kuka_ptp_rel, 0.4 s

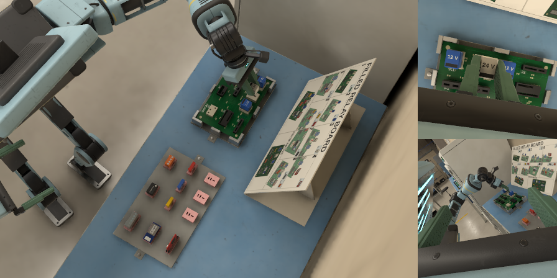R joints 105 31 -8 118 -76 75 24, 416 -124 402, 20 98 -7, 93 -21 -30, 110. L joints 125 78 -75 105 -103 85 38, 546 484 96, 45 10 -89, 21 -98 0, 21. Torso joints 312. Base. Camera 989 -194 1591, -26 29 -92, 74 68 0

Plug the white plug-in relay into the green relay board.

R: PTP_REL {A1 0.03, A2 -0.01, A3 -0.03, A4 0.03, A5 -0.02, A6 -0.01, A7 0.05}
L: PTP_REL {A1 -2.11, A2 1.38, A3 -0.68, A4 0.51, A5 -0.72, A6 -2.80, A7 -0.29}
L: GRIP(11.8)
